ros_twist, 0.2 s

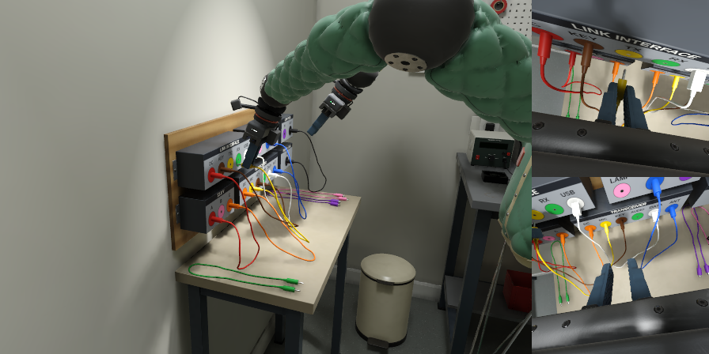R 698 26 1111, 59 0 -81, 0 -100 0, 22. L 822 211 1046, 38 0 -93, 0 -100 0, 11. Base. Camera 424 1116 1321, 34 -89 -30, -93 -36 1

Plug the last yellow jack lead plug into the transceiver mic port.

right_twist: {linear: {x: 0.002, y: 0.001, z: -0.001}, angular: {x: 0.00, y: 0.00, z: 0.00}}
right_gripper: {position: 0.022}
left_twist: {linear: {x: 0.061, y: -0.001, z: -0.003}, angular: {x: 0.00, y: 0.00, z: 0.00}}
left_gripper: {position: 0.000}
cmd_vel: {linear: {x: 0.000, y: 0.000}, angular: {z: 0.00}}
